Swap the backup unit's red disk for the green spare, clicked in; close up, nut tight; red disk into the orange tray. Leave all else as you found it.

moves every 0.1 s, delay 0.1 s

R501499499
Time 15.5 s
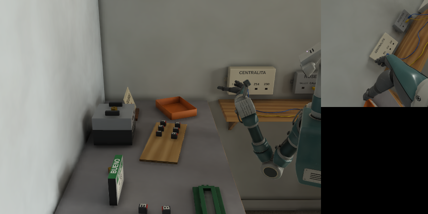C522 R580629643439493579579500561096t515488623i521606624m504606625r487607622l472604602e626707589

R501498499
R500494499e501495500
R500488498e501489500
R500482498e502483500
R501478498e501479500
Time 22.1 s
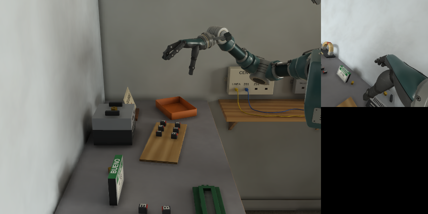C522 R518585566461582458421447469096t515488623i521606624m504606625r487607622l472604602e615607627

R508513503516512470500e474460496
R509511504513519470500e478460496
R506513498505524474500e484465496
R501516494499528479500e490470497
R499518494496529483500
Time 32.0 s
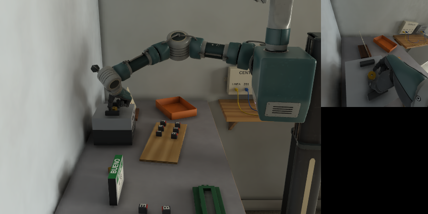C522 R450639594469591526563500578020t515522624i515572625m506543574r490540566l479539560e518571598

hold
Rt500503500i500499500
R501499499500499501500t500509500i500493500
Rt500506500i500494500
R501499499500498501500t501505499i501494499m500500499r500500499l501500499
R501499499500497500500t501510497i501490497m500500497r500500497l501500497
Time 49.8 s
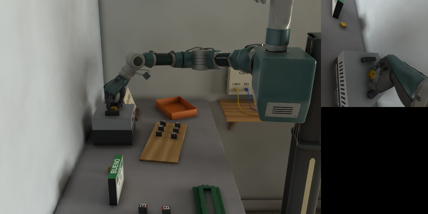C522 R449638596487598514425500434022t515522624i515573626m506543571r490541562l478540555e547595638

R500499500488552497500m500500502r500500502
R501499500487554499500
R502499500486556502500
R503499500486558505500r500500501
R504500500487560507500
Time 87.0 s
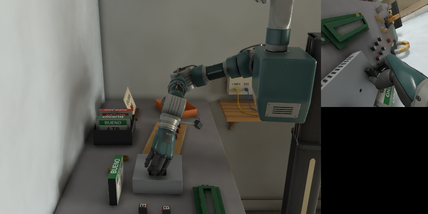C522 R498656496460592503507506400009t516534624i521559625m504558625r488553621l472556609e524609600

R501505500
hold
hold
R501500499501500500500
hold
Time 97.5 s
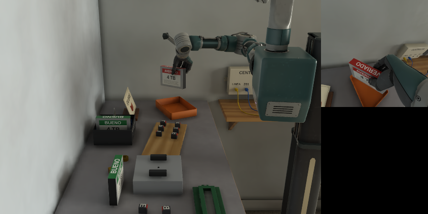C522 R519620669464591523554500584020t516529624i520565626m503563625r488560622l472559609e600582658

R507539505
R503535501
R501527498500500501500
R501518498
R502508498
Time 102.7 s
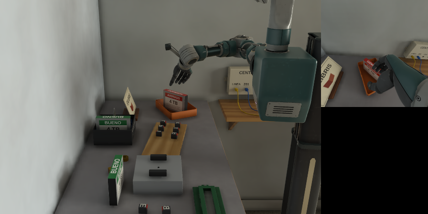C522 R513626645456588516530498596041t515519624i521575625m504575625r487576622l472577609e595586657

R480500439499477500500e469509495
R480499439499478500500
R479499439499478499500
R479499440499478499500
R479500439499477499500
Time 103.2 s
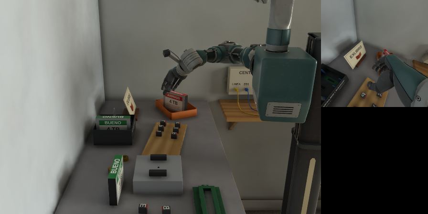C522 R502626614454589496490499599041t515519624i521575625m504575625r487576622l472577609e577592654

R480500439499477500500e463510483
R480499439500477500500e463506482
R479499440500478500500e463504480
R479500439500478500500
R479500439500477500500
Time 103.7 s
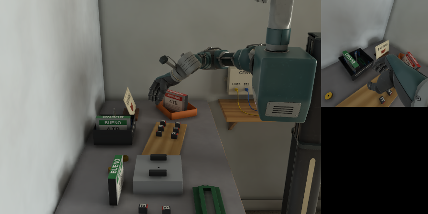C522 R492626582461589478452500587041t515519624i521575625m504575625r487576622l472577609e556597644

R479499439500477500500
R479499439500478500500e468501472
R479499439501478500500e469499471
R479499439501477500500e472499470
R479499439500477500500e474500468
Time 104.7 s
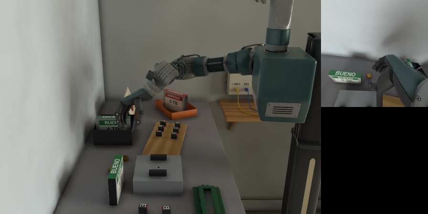C522 R471626518489590459403500525041t515519624i521575625m504575625r487576622l472577609e525598610

R481509446500481500500e486501462
R485518458500485500500
R490527473500490501500
R495530487
R498525496499499500500
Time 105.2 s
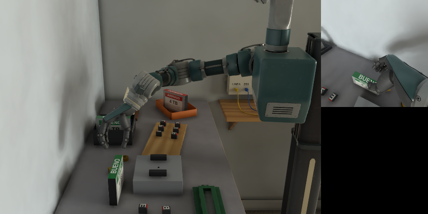C522 R463633493503591458400500494041t515519624i521575625m504575625r487576622l472577609e519600592

R500515500
R501507500500500500500
hold
hold
R501499500
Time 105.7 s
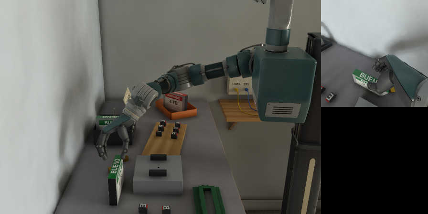C522 R463640492503591458400500493041t515519624i521575625m504575625r487576622l472577609e520604591

R501504501t500503500i500498500m500499500r500498500l500498500
R501514502t500508499i500496499m500498499
R502522502t500503500i500498500m500499500e503509501
R502525501t500499500i500501500
R501523501
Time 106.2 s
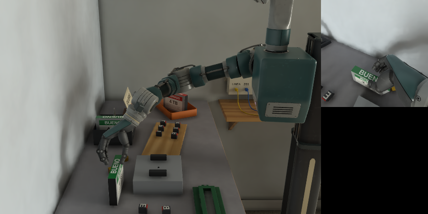C522 R463646493503591458400500493034t515524624i521572625m504574625r488574622l472576609e521606592

R501522500i500501500
R501519500
R501516499
R501511499
R501505499
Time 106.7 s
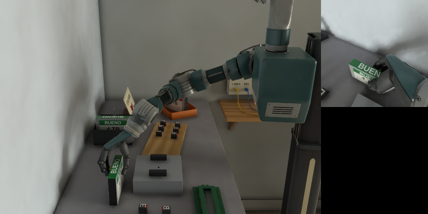C522 R463656494503591458400500493038t515521624i521573625m504574625r488574622l472576609e523612592

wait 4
R501500500
R501501500
hold
hold
hold
R501495500500499500500
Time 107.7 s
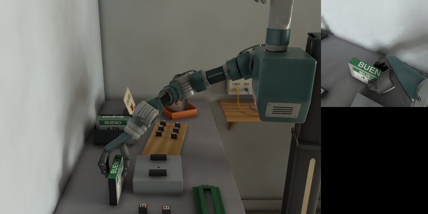C522 R463657494503591458400500493038t515521624i521573625m504574625r488574622l472576609e523613592

R502492500
R502492500
R502497500
hold
hold
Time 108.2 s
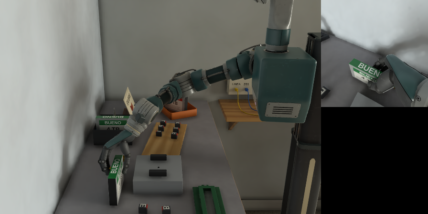C522 R463655494503591458400500492038t515521624i521573625m504574625r488574622l472576609e523612592

Rt500502500i500498500m500497500r500496500l500496500
Rt500504500i500495500m500495500r500494500l500494500
Rm500495500r500494500
Rt500504500i500495500m500495500r500494500l500495500
Rt500503500i500495500m500495500r500494500l500495500
Rt500503500i500495500m500495500r500494500l500495500
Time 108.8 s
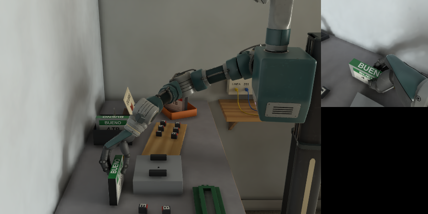C522 R463655494503591458400500492029t515524624i521568625m504568625r488567622l472570609e523612592

Rt500504500i500495500m500495500r500494500l500495500
Rt500499500i500499500m500495500r500494500l500495500
Rt500501500i500499500m500499500r500498499l500496500
Rt501513497i500493498m500498499r500497499
Rt502527492i499487496m500495497r500497499
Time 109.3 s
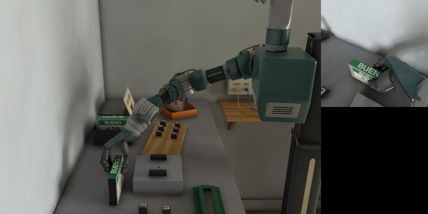C522 R463655494503591458400500492024t515524625i521565626m504563626r487560622l472562609e523612593

Rt503533487i499483494m500492496r501495498
Rr501494498
R500498499t503532487i499481493m500491496l500498500
R501491499e497492500
R501482499t502531488
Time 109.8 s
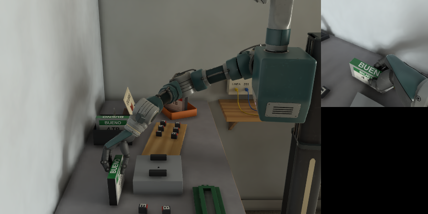C522 R464655494503591458400500492020t516528624i520564625m504563625r487561622l472561609e523612593

R501469499
R501459499
R501454499
R501454499e493476501
R501455501e494476502
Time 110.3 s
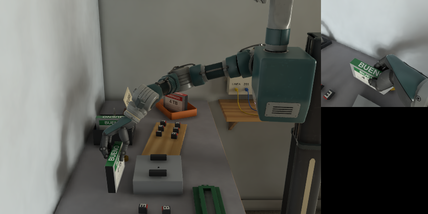C522 R463640494503591458400500493020t516528624i519564625m503562625r487560622l472559609e520604593

R501454505500502501500e495476503
R500456516500507500500e498479508
R499460528499512500500e502482517
R498471543499517500500e507488527
R498483554499521501500e511492533
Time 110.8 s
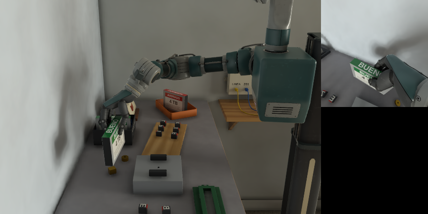C522 R463619500499591458400500501020t516528624i519564625m503562625r487560622l473559609e519593597

R497492561499525501500t501531487m501491497e514499534
R497496563499526501500e516500534
R497499563499526500500e516502530
R497498562499526501500e516499528
R497499562499526501500e516500525
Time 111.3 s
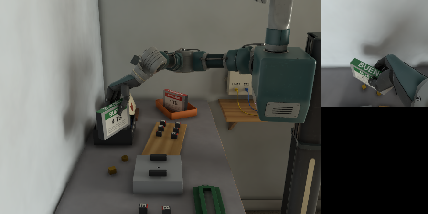C522 R460615531480590460410499543020t516528624i519564625m504562625r487560622l472559609e526592614

R496498563500526501500e516500523
R496498562500526501500e515501520
R497498561500526501500t500531488e514499518
R497498561501526502500e513498516
R496497562501526502500e512498514
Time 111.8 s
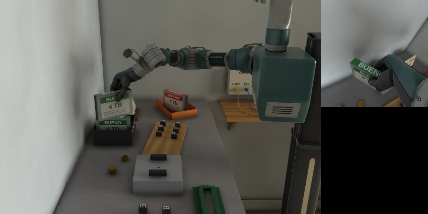C522 R456615564463589472438499579020t516528624i519564625m504562625r487560622l472559609e534592626

R496497561501526502500e511499512
R496499560501526502500e509498510
R497505555501524502500e508501508
R497512547501520501500e506505505
R499522529501513501500e505510503
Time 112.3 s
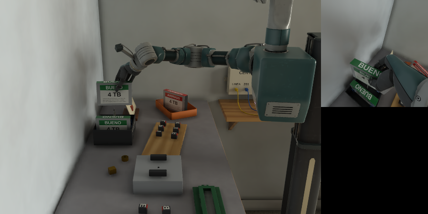C522 R453616596452588493479496598020t515528624i519564625m504562625r487560622l472559609e539591632

R500528512e504513501
R501526501e503512500
R501517499
R502508499
hold
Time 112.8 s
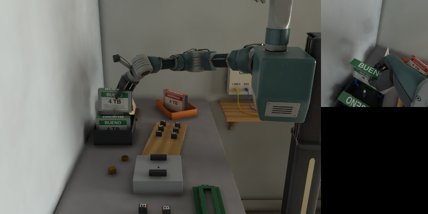C522 R452628605451587499491495599020t515528624i519564625m504562625r487560622l472559609e541596633

R501497498
Rt499531487i501481493
hold
hold
hold
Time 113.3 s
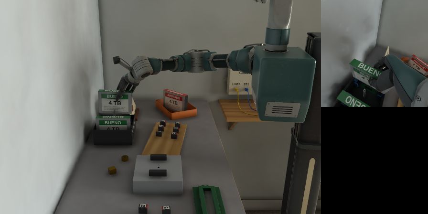C522 R452629605451587499491495599020t515528624i521564625m504562625r487560622l472559609e541597633

hold
hold
R500502499499501499500
R499508500497501498500
R499512500497501497500
R500512500
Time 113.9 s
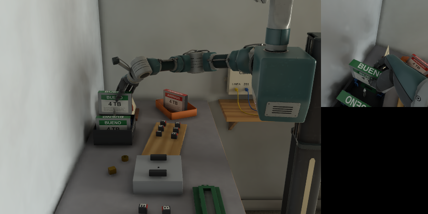C522 R451631605453588498491497600020t514527624i521563625m504562625r487561622l472559609e541598632

R501510499t501532488i499483494l500498500
R502508499
R502504499
hold
hold
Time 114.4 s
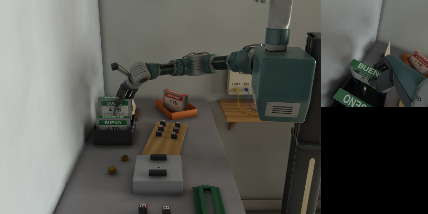C522 R451637605454589497492499600020t514527624i521563626m504562625r487560622l472559609e541600632

hold
R501498499
R501501499499499501500
R501503499
R502503499
R502502499
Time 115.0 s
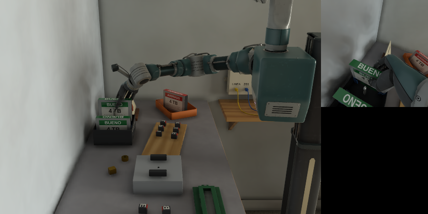C522 R451639605454589496491500600020t514527624i521563626m504562625r487560622l472559609e542601632

R502503499t502532487
R501504499
R501504499500500500500
R501502499
hold
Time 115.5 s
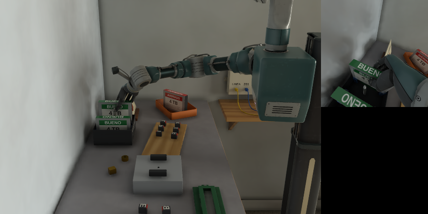C522 R451641605454589496491500600020t514527624i521563626m504562625r487561622l472559609e542602632

hold
hold
R501502498t504539483i499479492m501489496e499499500
R501506498t504540481i499478491m501489495r500494498e499501499
R501511498e499503498
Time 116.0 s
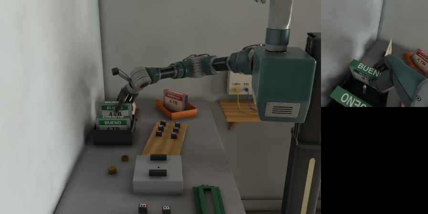C522 R451643605454589496491500600020t515528624i522563626m504562625r487561622l472559609e542602632

R500514498
R500515498r501493497
R500514498
R500514498
R500513498
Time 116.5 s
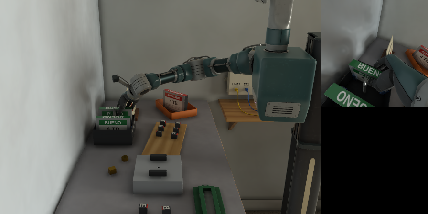C522 R451650605454589496491500600020t515528624i522563626m505562625r487560622l472559609e543605631

R500512498
R500516498t504540481r500495498
R500520498
R500523498
R500526498
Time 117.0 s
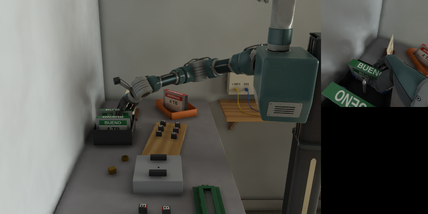C522 R451652605452588496491499600019t516528624i523563625m505562625r487561621l472559609e543607631

R499527498
R499527498
R499523498t503540481r501495498
R500520498
R500518498
R500513498
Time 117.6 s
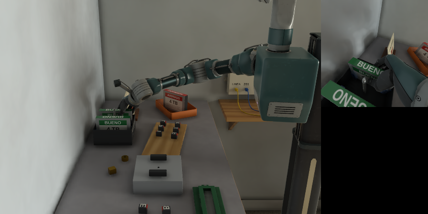C522 R451655605452587496491499600019t518528624i523563625m505562624r487560621l472559609e543608630

R500506499
R500501499e498496500
R501496499
R501496499
R502496499
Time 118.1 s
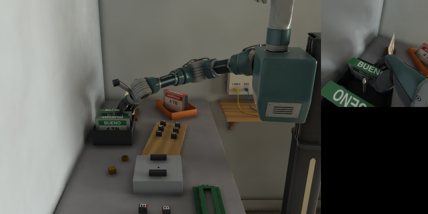C522 R451654605454588496490500600019t518528624i523563625m505562625r487560621l472559609e543607630

R502496499
hold
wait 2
R501498499t501522493i498489496m500494498r501498499l501500500
Rt500499500i500499500m500499500r500499500l500501500
Ri500501500m500501500r500501500
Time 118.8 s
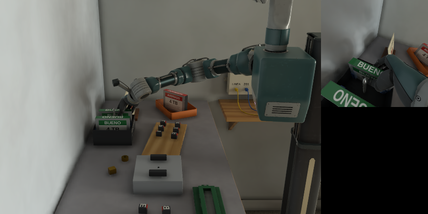C522 R451654605454588496491500600020t517527624i522563625m505562625r487561621l472559610e543607631

R501497499t500499500i501502500m500502500r500502500l500502500
R501488498t500499500i500502500m500502500r500503500l500503500
R501477499t500498500i500502500m500503500r500503500l500503500
R502466499t499495500i499507500m500507500r500509500l500511500
R502461499500500499500t499496500l500512500e496482503
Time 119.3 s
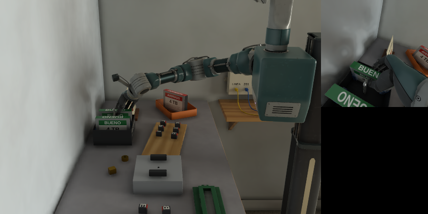C522 R451647605454589496491500600027t517524624i523566626m505566625r487564621l472563610e543605631

R502458498t499498500i499504500e496481503
R502459495501497499500t499501500e497482503
R508467482503486496500t499501500i499499500e501486505
R513476467505474493500e504487507
R517488456506465491500e505490507
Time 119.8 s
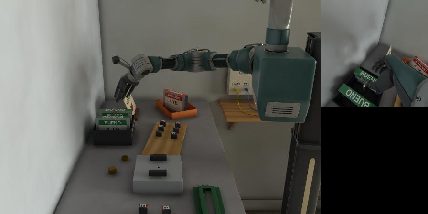C522 R453628600458590492478498598035t516522624i521571626m504571625r487572621l472574610e541596633

R519496450506461491500e504493505
R520500449507459491500e503493504
R519499448508459491500
R519499448509460492500
R520499446510460494500
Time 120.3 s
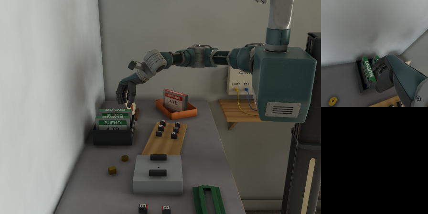C522 R464626575482597484420496560034t515522625i521571626m504571625r487572621l472574610e542592635

R521500447511459495500
R521500446511459496500e489492491
R521500447511460498500e487491488
R521500446512460500500e485492486
R522500447512459502500
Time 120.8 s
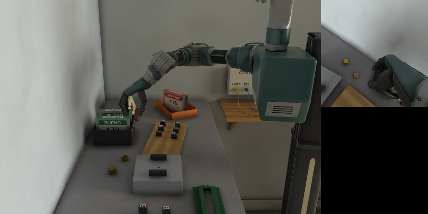C522 R475627549496600497400496491034t515522625i521571626m504571625r487572621l472574610e537588630

R522500447511459503500
R523499447510460505500
R524500447509460507500
R524501447508459508500e485495477
R524501448507459509500e485493475
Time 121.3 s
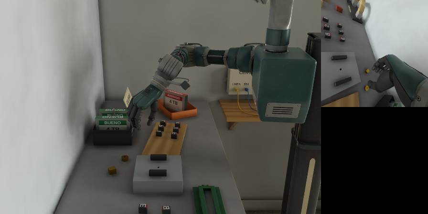C522 R487627522484598509432496427034t515522625i521571626m504571625r487572621l472574610e528586618

R523502449506460509500
R523507452506461509500
R519517459505467508500
R514530469504475507500
R508537483502486504500
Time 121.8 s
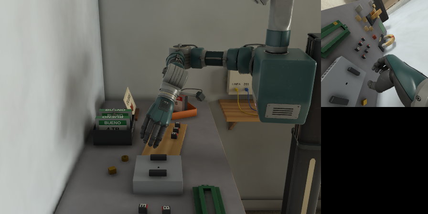C522 R497632499465594503492500400034t515522624i521571626m504571625r487572621l472574610e520585605

R504536493500494501500
R502529499
R501520500
R500511500e501502500
Re500498499
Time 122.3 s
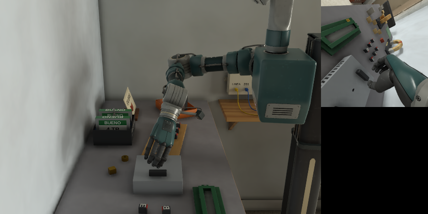C522 R498646496463593500501500400034t515522625i521571626m504571625r487572621l472574610e520594602

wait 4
R501500499
hold
hold
R501508500500499501500t500502500i500498500m500499500r500497500l500497500
R501516501t500510498i500494499m500497499
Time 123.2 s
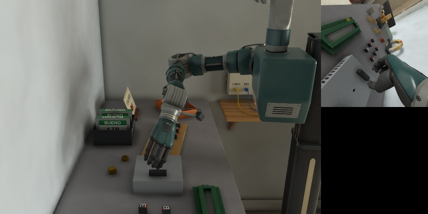C522 R498647496463593500501500400034t515522624i521571626m504571625r487572621l472574610e520594602

R500520502500499500500t500503500i500498500m500498500r500498500l500498500
R500518501500499500500t500508498i500495499m500497499l500499500
R501515500t501515496i500491498m500495499
R501512499t500498500i500501500m499499500
R501507499t499493502
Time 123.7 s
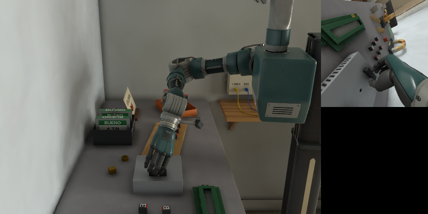C522 R498655497462593499502500400019t516532623i521564625m505567625r487569621l472571610e522599602

Rt499489503i500506501
Rt500495501i500505501
Rt500499500
Rt500505500i500500501m500498500r500497500l500497500
R501501499501499500500t500506500i500497501m500496500r500495500l500494500
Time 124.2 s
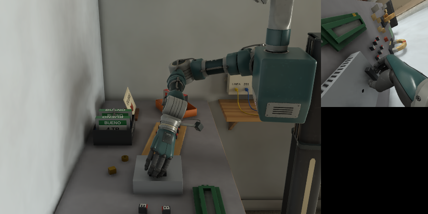C522 R498657497462593499502500400027t515525624i521567625m504568625r487569621l472571610e522600602

Rm500495500
Rt500505500i500495500m500495500r500495500l501494500
Rt500505500i501493500m500495500r500495500l501494500
R500502500m500495500r500495500l500494500
Ri500493500m500495500r500495500l500494500
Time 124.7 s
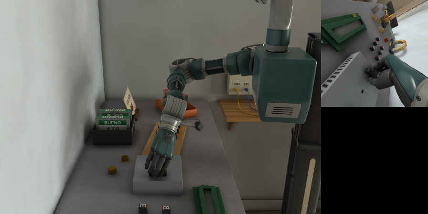C522 R498656496462593498503500400014t515532625i521562626m504561625r487561621l473562610e522600602

Rt501509497i500493498m501498499r500494500
Rt503527489i499485494m501494497
Rt506542477i499477489m501490494
Rt506545473i499474487m500488494
Rm500487494r501497500l500499500
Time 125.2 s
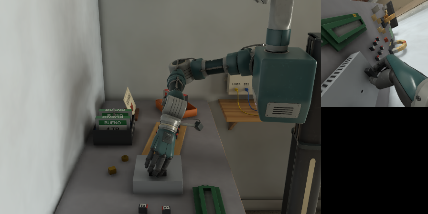C522 R498656496462592498503500400010t515535624i519560626m504560625r487556622l473557610e522600602

R500500500i500473487
R500494500i500473487
R501485499r501496499
R502473498500501500500t505541477i498474488
R502465498t504541476i498473487r500498499
R501462499t504543474i498472486
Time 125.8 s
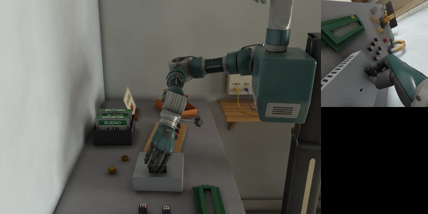C522 R498651497462592499503500400009t517536624i521560626m503559625r488555622l473556610e521597603

R501461499r500499500
R501461499r501494497
R501461498e498474500
R501462498e498473499
R501462499
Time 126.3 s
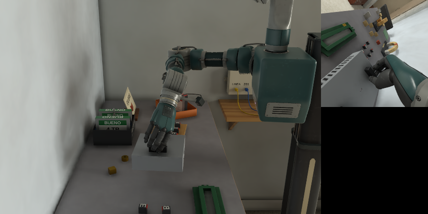C522 R498632497462592499503500400009t518536624i521560626m503559625r488554621l473556610e520585603

R498464506
R492464514t502543474m502488494r501496498
R484478528501500500500
R478490540501499500500
R474497547
